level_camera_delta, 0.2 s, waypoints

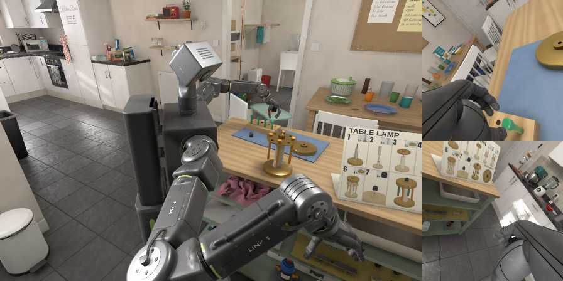R 252 452 344, 0 100 0, 99 0 16, 81, tips 13 -10 103, 18 89 104, 3 90 105, -11 90 102, -24 88 86. L 379 526 1352, 0 100 1, -99 0 -13, 25, tips 12 -21 105, 20 -58 105, 5 -58 105, -8 -34 56, -18 -33 50. Base. Camera 1476, 0 45 89, 100 1 0

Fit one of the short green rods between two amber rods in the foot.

R500500500 L500515500500500500499t500500499i500500500m500500500r500500499l500500500 B500500500
